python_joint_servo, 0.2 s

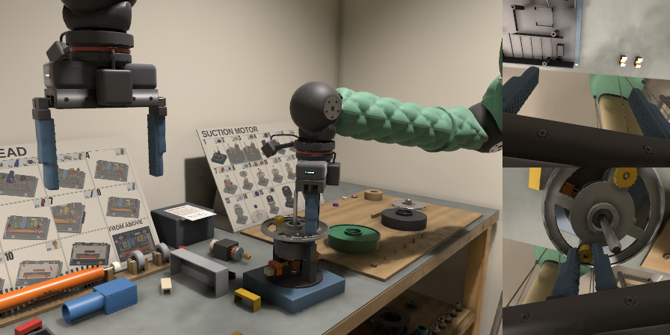R joints 42 28 -79 121 47 -99 48, 487 34 962, 0 -1 -100, 60 -80 0, 17. L joints 50 85 -72 138 71 -78 55, 456 407 1107, 0 0 -100, 0 -100 0, 110. Torso joints 930. Base. Camera -29 580 1204, 77 -61 -18, -62 -79 1
right.servo_j([0.740, 0.483, -1.372, 2.107, 0.826, -1.733, 0.836])
right.gripper.move(0.017)
left.servo_j([0.871, 1.487, -1.262, 2.414, 1.233, -1.357, 0.955])
left.gripper.move(0.110)
torso.move(0.930)
base.move(0.000, 0.000, 0.000)

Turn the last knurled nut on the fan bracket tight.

right.servo_j([0.640, 0.462, -1.268, 2.107, 0.760, -1.797, 1.272])
right.gripper.move(0.000)
left.servo_j([0.871, 1.486, -1.262, 2.413, 1.232, -1.357, 0.955])
